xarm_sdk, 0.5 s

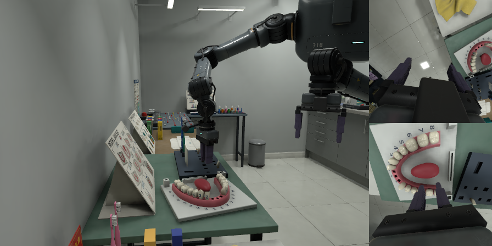R 398 -418 145, -1 0 -100, -59 -81 0, 28. L 462 -33 299, 0 0 -100, 0 -100 0, 94. Base. Camera 1256 -12 467, -85 -50 -18, -51 86 -1
right.set_servo_cartesian([398.0, -417.8, 145.5, 179.9, 0.4, -36.3])
right.set_gripper_position(256)
left.set_servo_cartesian([462.0, -33.3, 299.1, 179.9, 0.0, 0.0])
left.set_gripper_position(850)
base.move(0.0, 0.0, 0.0)

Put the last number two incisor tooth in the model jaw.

right.set_servo_cartesian([315.4, -464.0, 137.5, 180.1, 0.5, -15.0])
left.set_servo_cartesian([462.1, -33.1, 299.1, 180.0, 0.0, 0.0])
